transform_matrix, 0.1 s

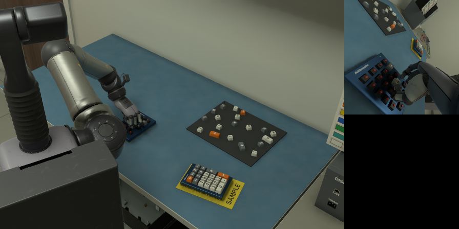R 378 -361 831, -1 0 -100, -94 -34 1, 10, tips 15 22 91, 15 53 91, 6 37 58, -9 35 51. Base. Camera -682 65 1787, 68 -38 -62, -48 -88 1
matrix: 0.341 -0.940 -0.006 0.378 -0.940 -0.341 -0.001 -0.361 -0.001 0.006 -1.000 0.831; gripper: 0.010; thumb: 0.015 0.022 0.091; index: 0.015 0.053 0.091; middle: 0.006 0.037 0.058; ring: -0.009 0.035 0.051
base: 0.000 0.000 0.000

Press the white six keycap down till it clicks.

matrix: 0.340 -0.940 -0.007 0.377 -0.940 -0.340 -0.001 -0.359 -0.001 0.007 -1.000 0.836; gripper: 0.009; thumb: 0.015 0.024 0.091; index: 0.015 0.054 0.092; middle: 0.006 0.037 0.061; ring: -0.009 0.034 0.054
